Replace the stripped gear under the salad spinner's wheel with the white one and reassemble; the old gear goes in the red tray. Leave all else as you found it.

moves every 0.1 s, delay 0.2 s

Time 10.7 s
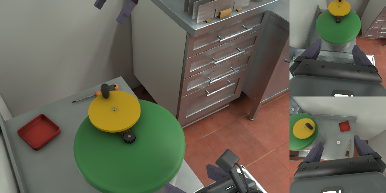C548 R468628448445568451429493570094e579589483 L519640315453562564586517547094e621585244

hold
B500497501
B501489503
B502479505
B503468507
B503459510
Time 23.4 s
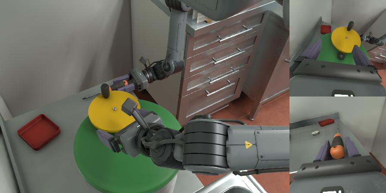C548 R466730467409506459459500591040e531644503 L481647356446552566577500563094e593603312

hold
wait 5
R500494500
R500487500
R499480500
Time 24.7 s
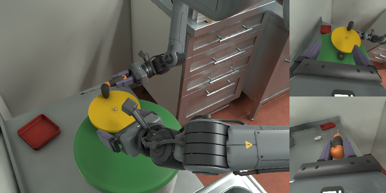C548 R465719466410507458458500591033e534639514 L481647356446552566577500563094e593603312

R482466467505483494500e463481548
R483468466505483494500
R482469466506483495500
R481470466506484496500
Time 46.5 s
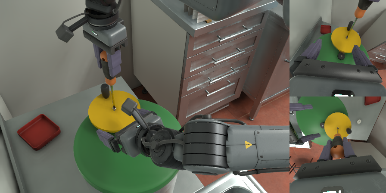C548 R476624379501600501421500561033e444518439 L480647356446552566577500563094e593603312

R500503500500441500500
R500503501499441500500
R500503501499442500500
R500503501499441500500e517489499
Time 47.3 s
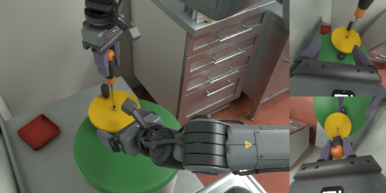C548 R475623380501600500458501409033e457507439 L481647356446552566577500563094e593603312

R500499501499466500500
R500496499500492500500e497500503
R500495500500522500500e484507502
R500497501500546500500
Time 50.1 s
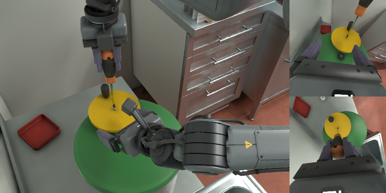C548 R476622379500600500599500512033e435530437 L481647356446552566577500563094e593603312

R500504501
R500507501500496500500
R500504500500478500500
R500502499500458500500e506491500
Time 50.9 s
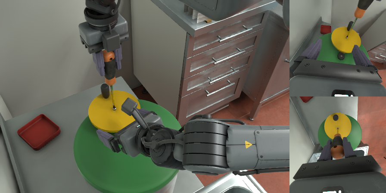C548 R475623379501600501580499559033e436528437 L481647356446552566577500563094e593603312

R502502501499447501500
R501502500500447500500e509490501
R501503500500446500500
R501503500500446500500e509489501
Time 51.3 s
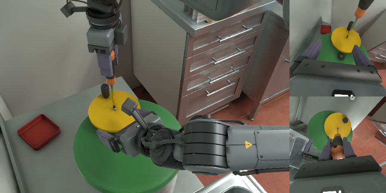C548 R476623379500600500513500599033e440523438 L481647356446552566577500563094e593603312

R501503500500447500500
R499503500500447499500e510489502
R499503501499447499500
R501503501499447500500
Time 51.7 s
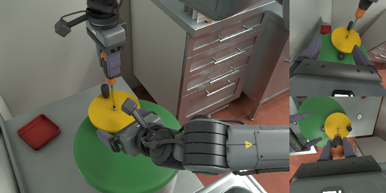C548 R476623379500600501437499577033e444518438 L481647356446552566577500563094e593603312

R502503501499447501500e513489499
R500503500500447500500
R500503500500446500500
R500503502499446500500e515490500
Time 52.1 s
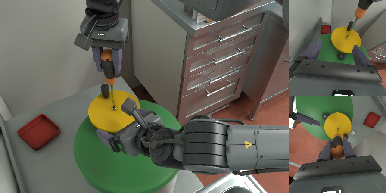C548 R476623380500600500400500508033e449513439 L481647356446552566577500563094e593603312

R500503502499447500500
R500503500500451500500
R499503500500469500500
R500503500500489500500
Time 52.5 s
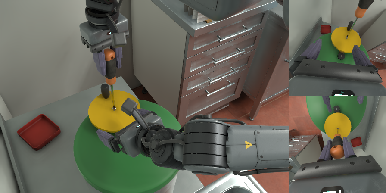C548 R476623380500600500426500433033e455508440 L481647356446552566577500563094e593603312

R500503501
hold
R500502501
R500496501
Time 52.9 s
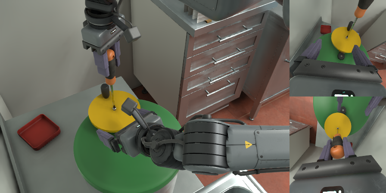C548 R476623380501600500447500415033e457507440 L481647356446552566577500563094e593603312

R501489501500502501500 L500500502500499500460
R501483500500514501500 L498502512499497500460
R497483501499525501500e498495510 L496506523499494499460
R483493503497525504500e496496511 L494509536498491498460
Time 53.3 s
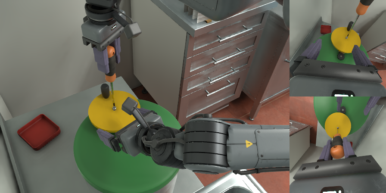C548 R476620380500600500443500418033e457506441 L480647357445552565577500564094e594603312

R468505508493520508500e494497510 L493511544497490497473
R457515510489514510500e489499512 L493511546497489497500
R452521511486508511500 L493510543498489498500
R452523511484504509500e469513518 L491509536498492498500
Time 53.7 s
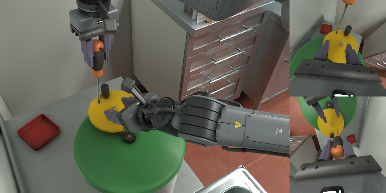C548 R466619382491599493419488442033e455504446 L478651374439556556567500574050e593609315

R454524510482502507500e450528526 L489509529498494498500
R457526510481501505500e437544536 L485508521
R461527511481501502500e434558549 L485508516500499500500
R467530512481502499500e439570562 L487506510
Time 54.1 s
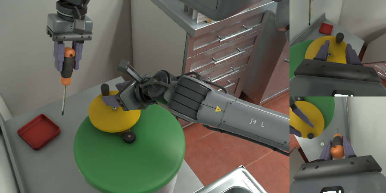C548 R445630386478592469418465454033e441510454 L473655389434559547558500581050e586620320

R472533514481504497500e453576570 L491505507500500500460
R479537516481506495500e469582577 L495503503500500500460
R486541519481508493500e486585578 L499500501500500500460
R494544522482511493500e500574565 L501500500500500500460
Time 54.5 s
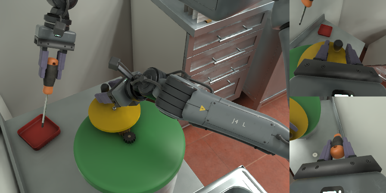C548 R431643392478580445415456470033e415540480 L468658393434559547558500582050e579626324

R501545523484513494500 L500500500500500500468
R507543523486514494500
R512543523487515495500
R515543524488515496500
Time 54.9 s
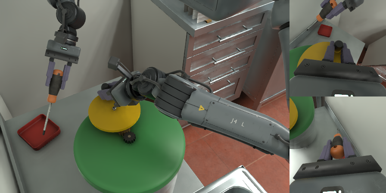C548 R430663402474567431408461497033e413572506 L468658393434559546558500582023e579626324

R517542525488516496500
R517540528487516497500e517560488
R518538530487516498500
R519533528488516499500e534561499 L500499500
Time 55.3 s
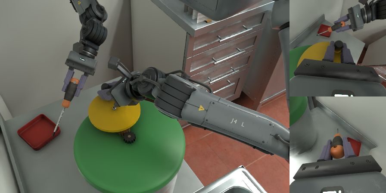C548 R436682413462557427408471525033e417595508 L468658393434559547558500582023e579626324

R519528526489515500500e542556511 L500498500
R517525526489513501500e544546517 L500497500
R514520525490511501500e546537522 L500496500
R514517524491511501500e551530528 L500496500
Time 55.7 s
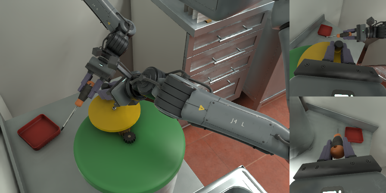C548 R444696426446545429416479550033e431620508 L468657393434559547558500582023e579626324

R514517525491511502500e558526529
R515518527491511503500e562522527
R517517528491512503500e564519522
R517516532491513503500e572516517
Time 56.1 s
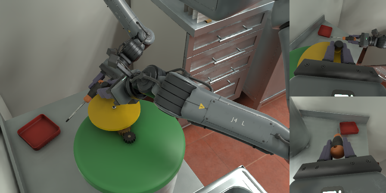C548 R450705437433533434427485567033e453634520 L468656393434559547558500582023e578625323

R518519536490514505500e580513510
R520522539489515506500e585512496
R520522539490515506500e585510480
R517523535492513506500e575508464
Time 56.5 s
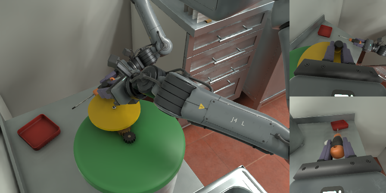C548 R457713452419519444442493581033e485642528 L468656393434559547558500582023e578626323

R514523529493511505500e559510449
R509521518496507503500e537509448
R503518507e517507456
R497514502e505508464
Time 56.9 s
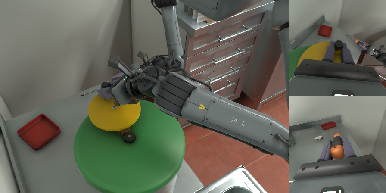C548 R465723466409506458458499591033e518646513 L468656393434559547558500582023e578626323

R497513500e500507469
R500509498499501500500e499504480
R501504498e500501491
R500500501500500500500e499500499 L500499500
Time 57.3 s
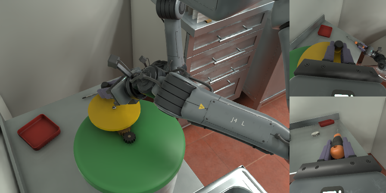C548 R466729467409506459459500591033e522649496 L468656393434559547558500582023e578626323

hold
hold
hold
hold
